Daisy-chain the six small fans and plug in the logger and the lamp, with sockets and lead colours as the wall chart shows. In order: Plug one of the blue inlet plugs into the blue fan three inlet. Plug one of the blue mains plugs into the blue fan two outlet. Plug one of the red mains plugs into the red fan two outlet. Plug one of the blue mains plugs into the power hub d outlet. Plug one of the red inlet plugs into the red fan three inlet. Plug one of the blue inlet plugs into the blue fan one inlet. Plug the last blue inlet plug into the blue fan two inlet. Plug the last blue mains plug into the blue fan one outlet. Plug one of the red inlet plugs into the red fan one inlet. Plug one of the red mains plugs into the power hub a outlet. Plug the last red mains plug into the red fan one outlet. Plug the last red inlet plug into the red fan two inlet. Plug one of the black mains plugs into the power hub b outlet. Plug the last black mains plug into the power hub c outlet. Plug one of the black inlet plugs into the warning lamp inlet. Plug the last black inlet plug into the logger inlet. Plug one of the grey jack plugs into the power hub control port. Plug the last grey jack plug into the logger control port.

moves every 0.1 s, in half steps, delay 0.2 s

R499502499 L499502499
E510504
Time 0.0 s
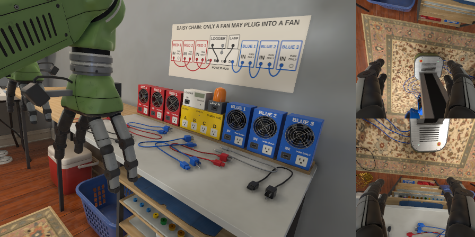C514 R469545330500600500417500555126t518426647i518574647m482574647r482426647e435512267 L396545395500600500583500445126t518574647i518426647m482426647r482574647e360511333

E533514
E559526
E574532
E565528
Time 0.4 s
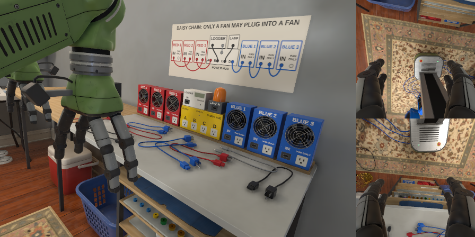C514 R469545330500600500417500555126t518426647i518574647m482574647r482426647e436511267 L396545395500600500583500445126t518574647i518426647m482426647r482574647e360511333

hold
hold
hold
hold
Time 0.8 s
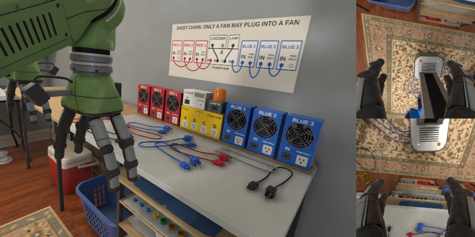C514 R469545330500600500417500555126t518426647i518574647m482574647r482426647e436511267 L396545395500600500583500445126t518574647i518426647m482426647r482574647e360511333

hold
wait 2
B501500500
B506501499
B514503497
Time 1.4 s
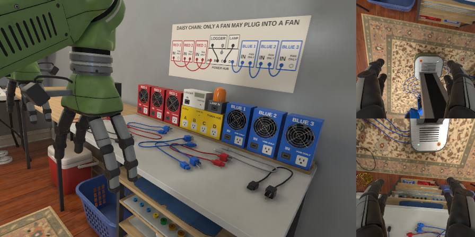C514 R469545330500600500417500555126t518426647i518574647m482574647r482426647e436511267 L396545395500600500583500445126t518574647i518426647m482426647r482574647e360511333

B523504496
B530505495
B538507494
B544508492
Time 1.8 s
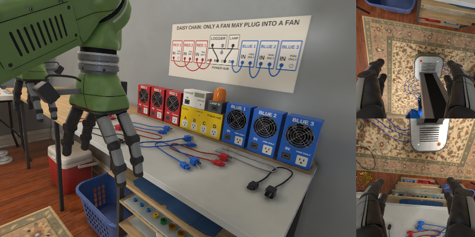C514 R472545336500600500417500556126t518426647i518574647m482574647r482426647e439512274 L400545402500600500583500444126t518574647i518426647m482426647r482574647e364511341

B550509491
B554509490
B559510489
B562510489
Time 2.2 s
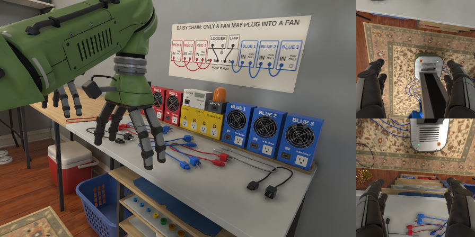C514 R482545353500600500419500558126t518426647i518574647m482574647r482426647e447511291 L412545420500600500581500442126t518574647i518426647m482426647r482574647e373511360

B564511489
B565511488
B565511488
B564511489
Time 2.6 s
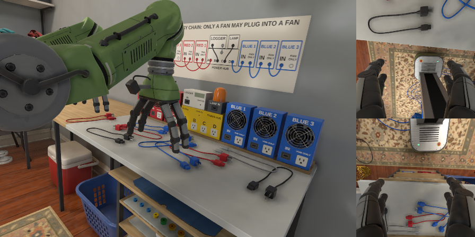C514 R495545374500600500421500561126t518426647i518574647m482574647r482426647e458511313 L427545444500600500580500439126t518574647i518426647m482426647r482574647e387511384

B561511489
B558510489
B553509490
B548509492
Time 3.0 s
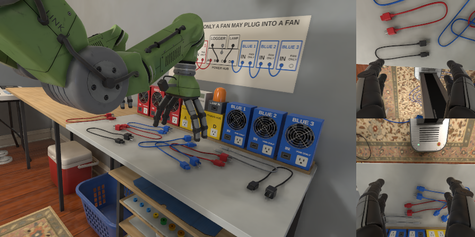C514 R509545394500600500423500563126t518426647i518574647m482574647r482426647e469511334 L443546466500600499577500437126t518574647i518426647m482426647r482574647e400511407

B542508493
B536506494
B528505495
B520504496
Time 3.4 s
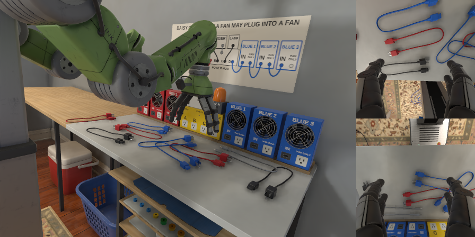C514 R518545408500600500424500565126t518426647i518574647m482574647r482426647e478511349 L454546481500600499576500435126t518574647i518426647m482426647r482574647e410511423

B512502497
hold
hold
hold
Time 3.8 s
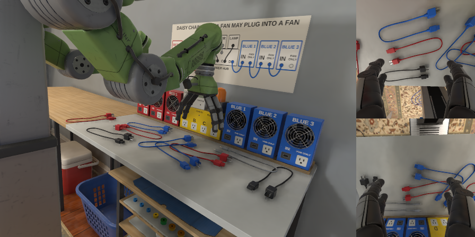C514 R522545413500600500425500566126t518426647i518574647m482574647r482426647e480511353 L458546486500600499576500435126t518574647i518426647m482426647r482574647e414511429

hold
hold
R498508513500502500500t500501500i500499500m500499500r500501500 L495504508500494500500
R499512526500504500500t500507500i500494500m500494500r500506500 L487504513500484500500
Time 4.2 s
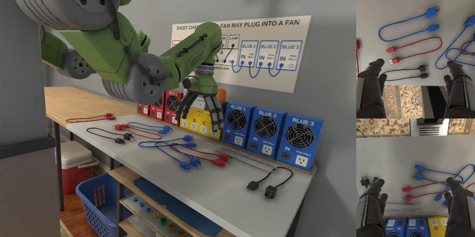C514 R521545412500600500425500566126t518426647i518574647m482574647r482426647e481511353 L458545486500600500576500435126t518574647i518426647m482426647r482574647e414511429

R507514547500508500500t500512500i500488500m500488500r500512500 L481504530500470500500
R516516570502510499500t500511500i500489500m500489500r500511500 L479504550498458501500
R522520594502514499500t500509499i500489499m500489499r500511499 L480506575498444501500
R518526611502520499500t500506500i500489500m500489500r500511500e544502585 L480506594498432501500
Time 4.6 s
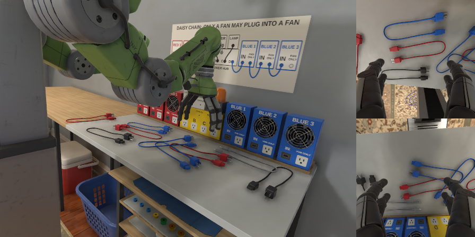C514 R523547421500600500428500569110t518437647i518563647m482563647r482437647e485514361 L455545492500600499587500450126t518574647i518426647m482426647r482574647e415511432

R493536605502532499500t500505500i500489500m500489500r500511500e527504572 L472506601498424501500e516494546
R464550592503544498500t500505500i500488500m500488500r500512500e509502534 L464504594500420500500e513482567
R454560586505552497500t500507500i500489500m500489500r500511500e496500516 L452502571500418500500e499482549
R460566589505552497500t500508500i500489500m500489500r500511500e498494520 L444500546500418500500e491484531
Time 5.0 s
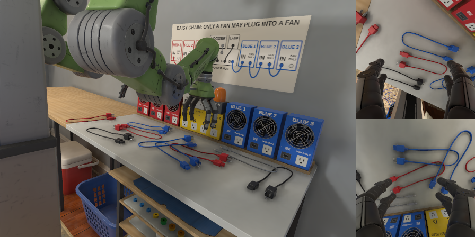C514 R523555442500600499444501583090t518444647i518550647m482550647r482450647e491515375 L450547511500600497600500500126t518574647i518426647m482426647r482574647e419510446

R474570577503540498500t500509500i500488500m500488500r500512500e501496529 L438504526500416500500e482494513
R487568557502526499500t500509500i500488500m500488500r500512500 L438504517500416500500e480498505
R497554530503514501500t500509500i500488500m500488500r500512500e505508523 L442504512500418500500e479502501
R501536509t500508500i500488500m500488500r500512500 L443504506500418500500e480500498
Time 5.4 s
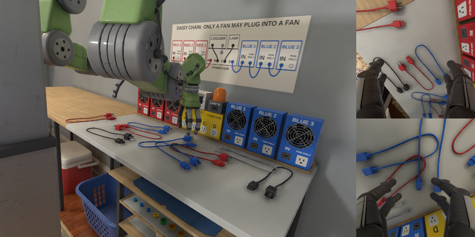C514 R516568458502600499470501595066t518455647i518537647m482537647r482463647e492515385 L438547519503600496583500556126t518574647i518426647m482426647r482574647e416509450

R501520497t500511500i500495500m500495500r500505500 L445502503500418500500e481498495
R500510496502500499500t500512500i500495500m500495500r500505500e500502496 L446504500499418498500e482500494
Rt500512500e501494502 L448504499499418498500e484500493
R501502497t500506499i500487497m500487497r500513497e501490502 L451506497499418498500e485504490
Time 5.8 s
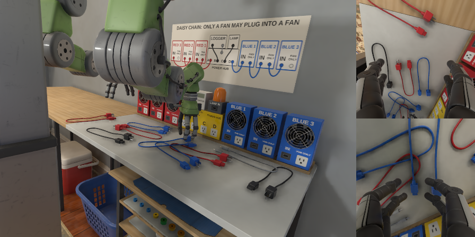C514 R517573459501600500472500596044t518467647i518527647m482527647r482473647e492516386 L426547520505600498537500593126t518574647i518426647m482426647r482574647e412510449

Rt500502500i500499500m500499500r500501500 L454504490500418500500e487504482
R501504497t500502500 L456504482500416500500
L458504476502416499500e490506471
Re501494502 L459506478501420497500e491506473
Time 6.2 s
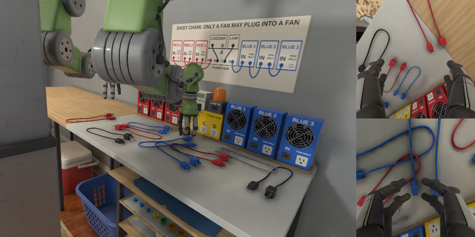C514 R517573459502600500472500596033t518474647i518522646m482522646r482478646e492516386 L416548519507600501479500598126t518574647i518426647m482426647r482574647e409513445

Re501492502 L462504488501428497500e492502484
Re501492502 L467506496500438500500e495500496
L477504505500456500500e497494502
L485504507500474500500
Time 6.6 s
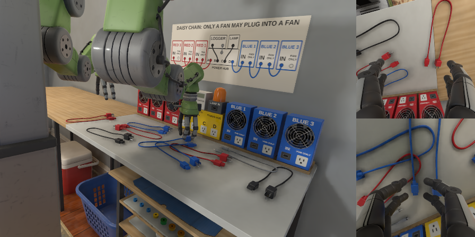C514 R517573459502600500472500596033t518475647i518525647m482525647r482475647e492515386 L409548517506600506433500574126t518574647i518426647m482426647r482574647e407515441

L493502504500488500500
hold
hold
hold
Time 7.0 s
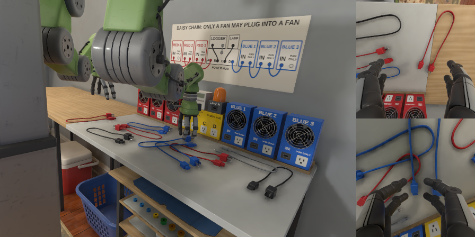C514 R517573459502600500472500596033t518475647i518525647m482525647r482475647e492515386 L407549518506600506424500565126t518574647i518426647m482426647r482574647e407515442

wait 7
R500502496 L500502496
hold
L500502496
hold
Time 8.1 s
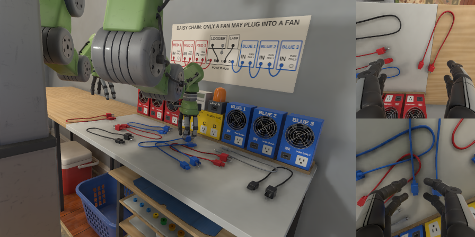C514 R517573459502600500472500596033t518475647i518525647m482525647r482475647e492515385 L407549518506600506424500565126t518574647i518426647m482426647r482574647e407515441

hold
R500510496500498500500
R500520493500494500500
R499534491500492500500
R500540493502492499500
R500536496
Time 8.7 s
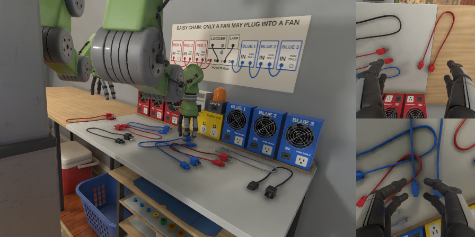C514 R517576458502600500470501595033t518475647i518525647m482525647r482475647e492516385 L406549518506600506424500565126t518574647i518426647m482426647r482574647e407515441

R499524498
R499514498
hold
R501504497
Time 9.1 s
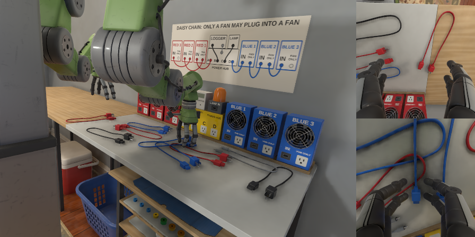C514 R516582458502600500467500595033t518475647i518525647m482525647r482475647e492518384 L407549518506600506424500565126t518574647i518426647m482426647r482574647e407515441

hold
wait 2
Rt500505500i500495500m500495500r500505500
hold
Rt500505500i500494500m500494500r500506500
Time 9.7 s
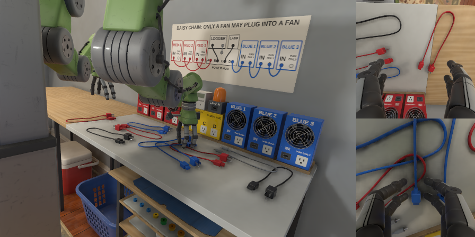C514 R516583458502600501467500595033t518476647i518525647m482525647r482475647e492519384 L407549518506600506424500565126t518574647i518426647m482426647r482574647e407515441

Rt500505500i500494500m500494500r500506500
Rt500505500i500494500m500494500r500506500
Rt500505500i500494500m500494500r500506500
Rt500505500i500494500m500499500r500501500
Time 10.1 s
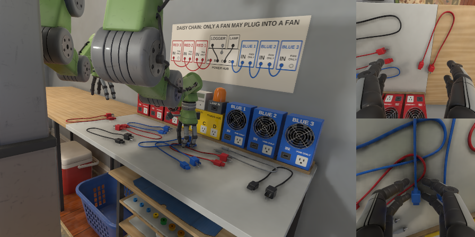C514 R516583458502600501467500595019t518482647i518518647m482518647r482482647e492519384 L406549518506600506424500565126t518574647i518426647m482426647r482574647e407515441

Rt500505500i500494500m500500499
Rt500505500i500494500
Rt500505500i500494500r500501499
Rt500505500i500494499
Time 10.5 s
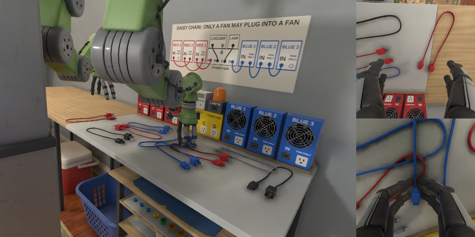C514 R516582458502600501467500595007t518489647i518512647m482518647r482482648e492519384 L406549518506600506424500565126t518574647i518426647m482426647r482574647e407515441

Rt500505500i500493499
Rt500506500i500493499
Rt500507500i500492499
Rt500509496i500487494m500490497r500510497
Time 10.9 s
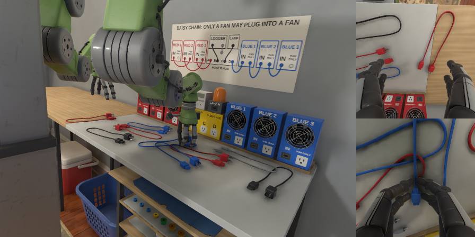C514 R516583458502600501467500595001t518492648i518509648m482519647r482482647e492519384 L406549518506600506424500565126t518574647i518426647m482426647r482574647e407515441

Rt500521488i500470483m500473488r500528488
Rt500531480i500457469m500459477r500541477
Rt500533478i500455465m500457473r500543473
R499496498
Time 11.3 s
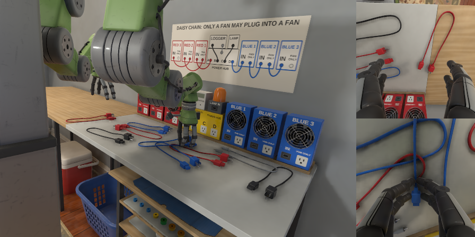C514 R516582458502600501467500595000t518493648i518508648m482517647r482485646e492519384 L406549518506600506424500565126t518574647i518426647m482426647r482574647e407515441

R501488497i500459468
R501480497
R501476497
R499482498
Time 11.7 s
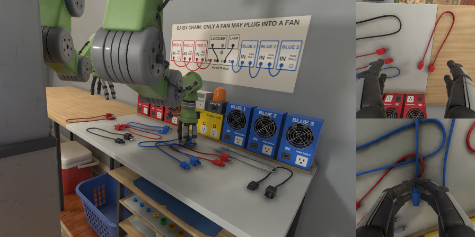C514 R516581458502600501467500594000t518496647i518505647m482516646r482485646e492518384 L407549518506600506424500565126t518574647i518426647m482426647r482574647e407515441

hold
hold
hold
R501490497
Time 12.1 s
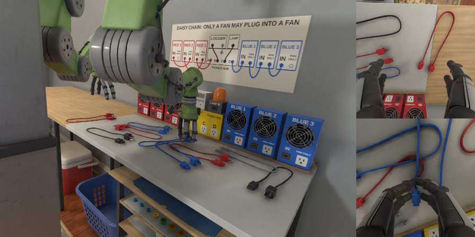C514 R516578458502600501467500595000t518496647i518505647m482516646r482485646e492517384 L406549518506600506424500565126t518574647i518426647m482426647r482574647e407515441

R501476497
R503458493501498502500
R506446487500496500500
R522436463500494500500
R539438437498490501500e503480466
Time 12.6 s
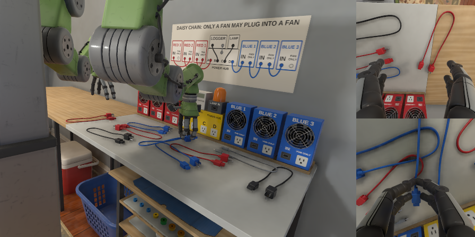C514 R517571457501600501466499594000t518496647i518505647m482516646r482485646e492514383 L406549518506600506424500565126t518574647i518426647m482426647r482574647e407515441

R554454416498488501500e503498454
R561474404498486501500
R568488400498484501500
R573492404497482499500
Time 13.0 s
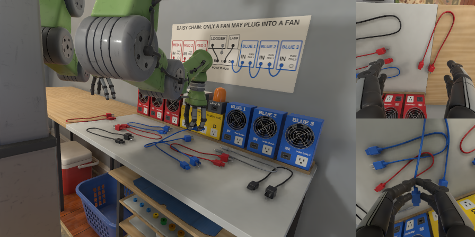C514 R525560445501600502460499592000t518496647i518505647m482516646r482485646e491513373 L406549518506600506424500565126t518574647i518426647m482426647r482574647e407515441

R582498411496482500500
R588502417496482500500
R590508417497482499500
R590510420497482499500
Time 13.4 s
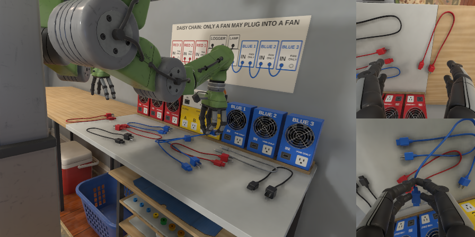C514 R540558426500600501449499586000t518496647i518505647m482516646r482485646e492511367 L406549517506600506424500565126t518574647i518426647m482426647r482574647e407515442

R595514429497482499500
R601516439499482498500
R608522451499484498500
R611530468499484498500
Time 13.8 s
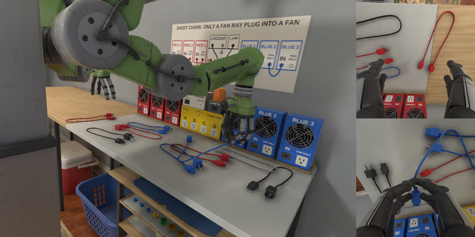C514 R559560411499600500438499579000t519496647i518505647m482516646r482485646e499510367 L407549517506600506424500565126t518574647i518426647m482426647r482574647e407515442

R609538490499484498500
R603546512499484498500
R595548534498486497500
R585544547500490496500
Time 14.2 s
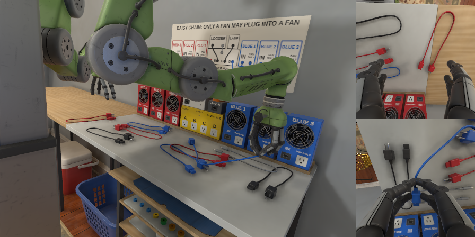C514 R581566407498600500430499571000t519496647i518505647m482516646r482485646e516510373 L407549517506600506424500565126t518574647i518426647m482426647r482574647e407515442

R566532547502492496500
R547520539502496496500
R529510529
R518506522
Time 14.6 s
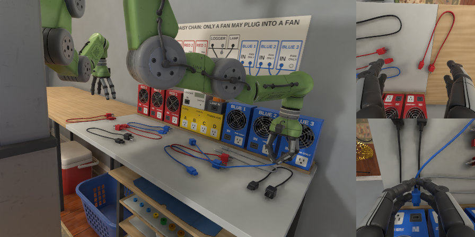C514 R597574415498600499425499566000t519496647i518506647m482516646r482485646e530508381 L407549518506600506424500565126t518574647i518426647m482426647r482574647e407515441

R510504513
hold
Re502516503
R500502500
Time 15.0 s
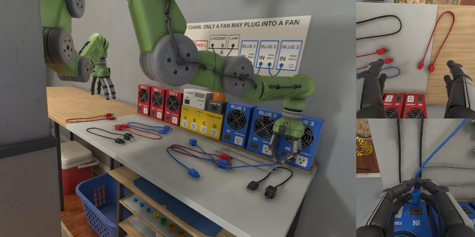C514 R601575419499600499425500566000t519496647i518506647m482516646r482485646e533507383 L407549517506600506424500565126t518574647i518426647m482426647r482574647e407515441

hold
hold
hold
R504500502503498498500
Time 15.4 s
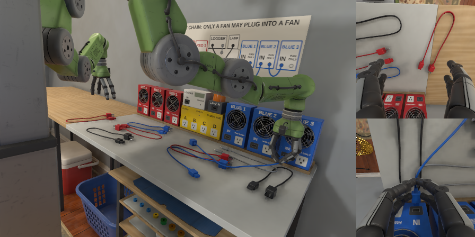C514 R601575419500600500425500566000t519496647i518506647m482516646r482485646e533508383 L407549517506600506424500565126t518574647i518426647m482426647r482574647e407515441

R510500508506498494500
R512500512
R512502512
R511502510
R507502508
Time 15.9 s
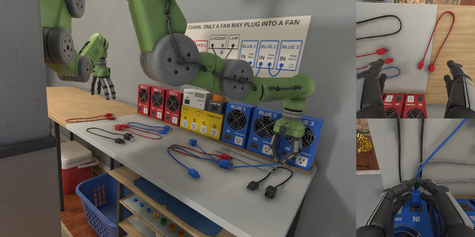C514 R603575421502600502424500565000t519496647i518506647m482516646r482485646e534508384 L407549517506600506424500565126t518574647i518426647m482426647r482574647e407515441

R503500505
R505500504
hold
hold
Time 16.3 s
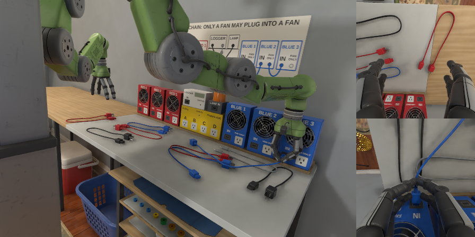C514 R604575423502600502424500565000t519496647i518506647m482516646r482485646e535507385 L407549517506600506424500565126t518574647i518426647m482426647r482574647e407515441

hold
hold
R506500506
R508502509
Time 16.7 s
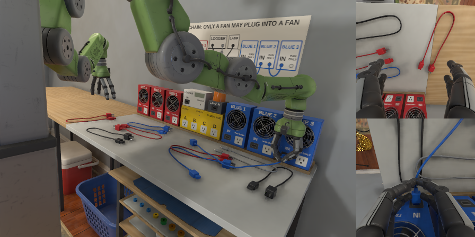C514 R604575423502600502424500565000t519496647i518506647m482516646r482485646e535507385 L407549517506600506424500565126t518574647i518426647m482426647r482574647e407515441

R510500513
R513502513
R515500517
R514502515
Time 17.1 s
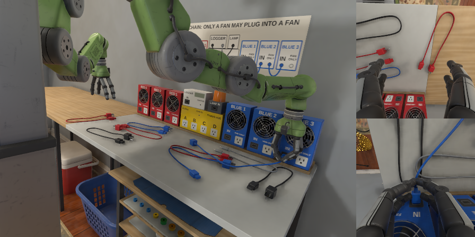C514 R605575424502600502424500566000t519496647i518506647m482516646r482485646e537506386 L406549517506600506424500565126t518574647i518426647m482426647r482574647e407515442

R513502513m500458474
hold
hold
hold
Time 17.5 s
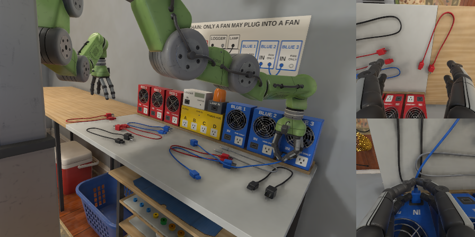C514 R605575424502600502425500566000t519496647i518506647m482516646r482485646e538505387 L406549517506600507424500565126t518574647i518426647m482426647r482574647e407515442

R506502506
R500502500
R498504497r500542473
R495504496
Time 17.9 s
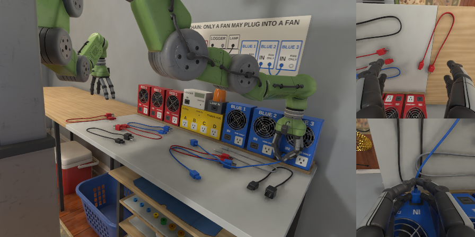C514 R605575424502600502424500565000t519496647i518506647m482516646r482485646e537506386 L406549517506600506424500565126t518574647i518426647m482426647r482574647e407515442

hold
hold
Rt500529480m500459474r500541474
R500504500t500518487i500470479m500469483r500531483
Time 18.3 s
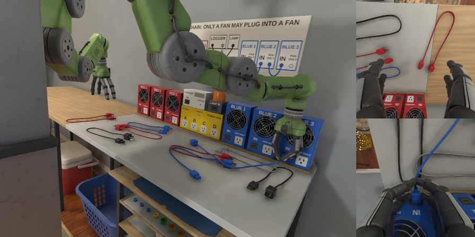C514 R605575424502600502424500565000t519496647i518506647m482516646r482485646e536507386 L407549518506600506424500565126t518574647i518426647m482426647r482574647e407515441

Rt500496496i500497494m500491495r500509495
R500502500t500482500i500518499m500508500r500491500
Rt500478501i500522500m500511500r500489500
R500502500t500479502i500524501m500512501r500488501
